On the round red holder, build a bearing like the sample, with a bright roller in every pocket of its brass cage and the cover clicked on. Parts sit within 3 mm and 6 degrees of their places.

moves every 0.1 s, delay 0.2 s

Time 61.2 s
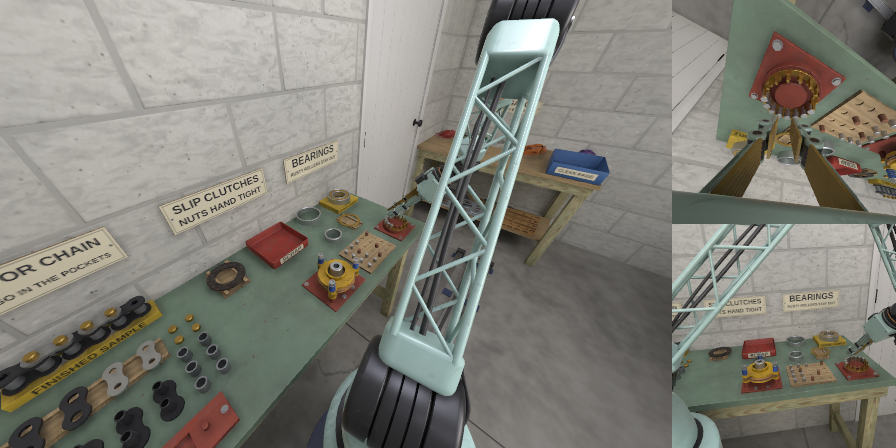C536 R565637461439576521469501405025e582479379

R456501464
R456501464
R456501464
R456502465
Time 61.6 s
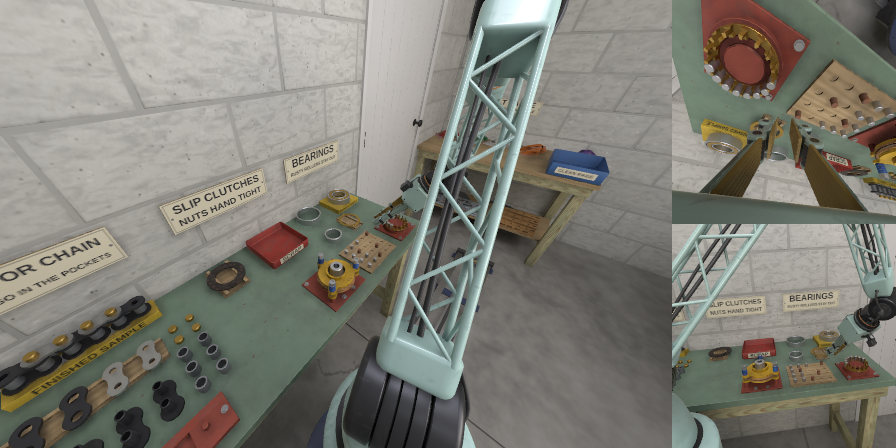C536 R547637446439577521469501405025e573471373

R460503468
R466507473
R479511482
R490514492
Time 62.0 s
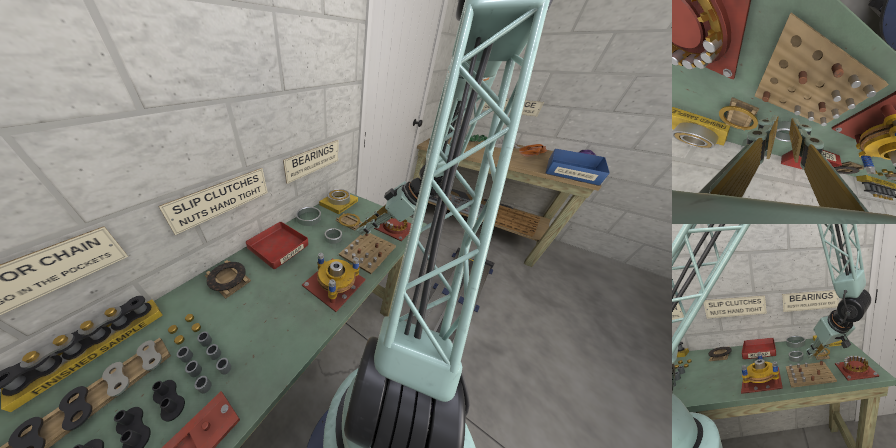C536 R531639433440577521469501405025e564466370

R497511498
hold
hold
hold
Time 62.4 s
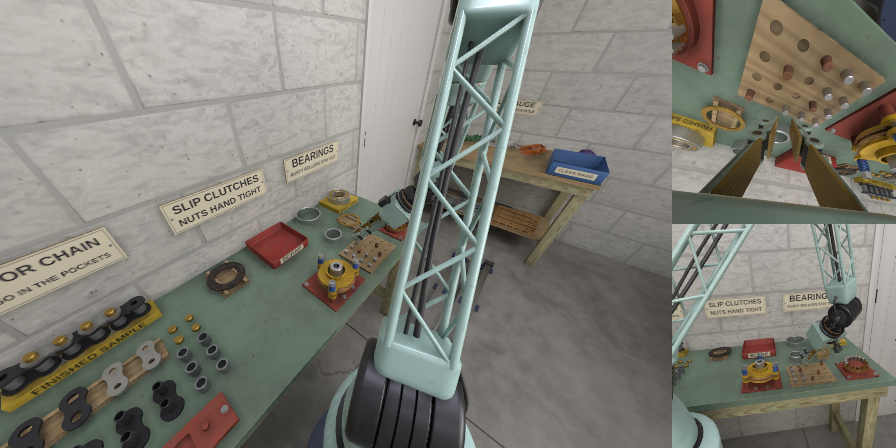C536 R528643430439577520470500405025e564468373

R500505501
R500510500
R500513500
R500510500
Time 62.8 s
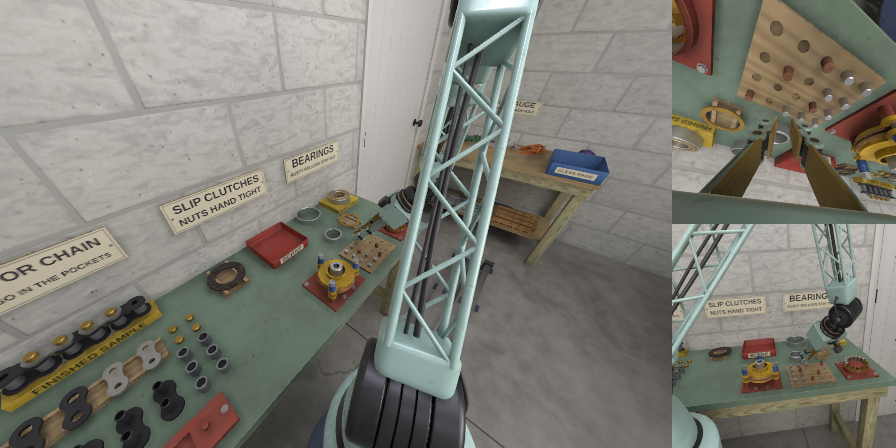C536 R528644430439577519470500405025e565469374

hold
R500501500
hold
R500500500500500500484
